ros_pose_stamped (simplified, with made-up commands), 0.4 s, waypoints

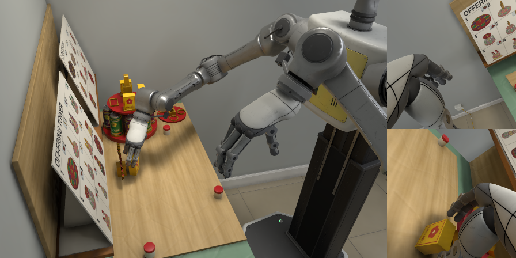R 652 -335 88, 21 -14 -97, 55 84 0, 62, tips 12 12 134, 26 90 136, 7 90 136, -11 43 71. L 572 239 515, 0 0 -100, -100 0 0, 104, tips 9 10 133, 25 -112 135, 7 -113 135, -11 -113 131. Base. Camera 907 649 948, -37 -72 -59, -90 43 4
right_pose: {position: {x: 0.6523, y: -0.3353, z: 0.0880}, orientation: {x: 0.282, y: 0.951, z: -0.038, w: 0.123}}
right_gripper: {position: 0.0622}
right_thumb: {thumb_x: 0.0122, thumb_y: 0.0116, thumb_z: 0.1340}
right_index: {index_x: 0.0257, index_y: 0.0905, index_z: 0.1357}
right_middle: {middle_x: 0.0071, middle_y: 0.0895, middle_z: 0.1356}
right_ring: {ring_x: -0.0107, ring_y: 0.0434, ring_z: 0.0710}
left_pose: {position: {x: 0.5722, y: 0.2388, z: 0.5153}, orientation: {x: 0.707, y: -0.707, z: -0.001, w: 0.001}}
left_gripper: {position: 0.1037}
left_thumb: {thumb_x: 0.0088, thumb_y: 0.0099, thumb_z: 0.1331}
left_index: {index_x: 0.0249, index_y: -0.1125, index_z: 0.1348}
left_middle: {middle_x: 0.0065, middle_y: -0.1126, middle_z: 0.1353}
left_ring: {ring_x: -0.0114, ring_y: -0.1132, ring_z: 0.1313}
base: {forward: 0.0000, left: 0.0000, turn_left: 0.000}

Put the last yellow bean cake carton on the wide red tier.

right_pose: {position: {x: 0.6524, y: -0.3358, z: 0.0727}, orientation: {x: 0.283, y: 0.950, z: -0.038, w: 0.124}}
right_gripper: {position: 0.0494}
right_thumb: {thumb_x: 0.0136, thumb_y: 0.0182, thumb_z: 0.1339}
right_index: {index_x: 0.0257, index_y: 0.0836, index_z: 0.1357}
right_middle: {middle_x: 0.0071, middle_y: 0.0812, middle_z: 0.1356}
right_ring: {ring_x: -0.0108, ring_y: 0.0439, ring_z: 0.0704}
left_pose: {position: {x: 0.5724, y: 0.2389, z: 0.5151}, orientation: {x: 0.707, y: -0.707, z: 0.000, w: 0.001}}
